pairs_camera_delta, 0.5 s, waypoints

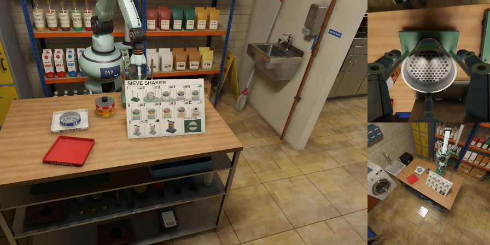R -275 -274 1592, -9 81 58, 96 23 -17, 124, tips 0 -70 147, 61 35 147, -61 35 146. Base. Camera 879, 8 -82 -57

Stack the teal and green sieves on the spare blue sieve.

position x=-1 y=+14 z=+10 rotation rx=-0.4 ry=+0.1 rz=+0.0 grip=-2 thumb thumb_x=+0 thumb_y=+2 thumb_z=+0 index index_x=-2 index_y=-1 index_z=+0 middle middle_x=+2 middle_y=-1 middle_z=+0 | base forward=+0 left=+0 turn_left=+0.0
